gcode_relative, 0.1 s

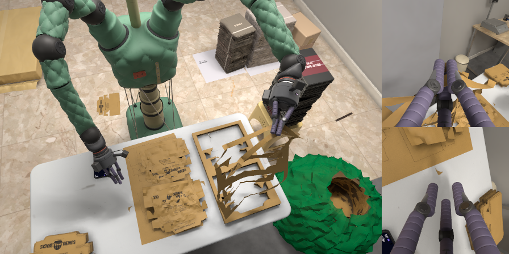R 665 -257 899, 66 21 -72, 69 23 69, 23. L 827 268 1371, 78 -61 -14, -45 -70 55, 5. Camera 1064 -86 1989, -45 18 -87, 30 95 4

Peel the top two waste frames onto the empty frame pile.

T2 G91 G1 X4.9 Y2.0 Z-1.0 A0.0 B0.0 C0.0 S0.0
